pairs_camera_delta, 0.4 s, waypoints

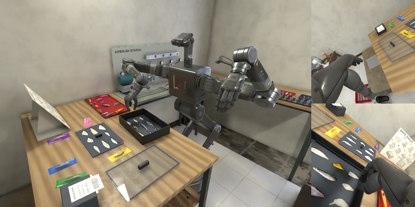R -169 41 1180, 1 92 39, -81 24 -54, 14, tips 15 26 124, 16 67 126, 6 44 74, -10 40 66, -22 39 59. L 294 5 716, 0 91 41, 66 -31 69, 96, tips 15 12 123, 21 -106 124, 4 -106 125, -13 -107 122, -28 -104 102. Base. Camera 625, 0 -91 -41

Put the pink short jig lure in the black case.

R: position x=-126 y=-49 z=+106 rotation rx=-2.4 ry=-1.0 rz=-2.3 grip=-4 thumb thumb_x=+0 thumb_y=+3 thumb_z=+0 index index_x=+0 index_y=-3 index_z=+0 middle middle_x=+0 middle_y=+0 middle_z=+1 ring ring_x=+0 ring_y=+0 ring_z=+1 little little_x=+1 little_y=+0 little_z=+1 | L: position x=+1 y=+0 z=+0 | base forward=+0 left=+0 turn_left=+0.0
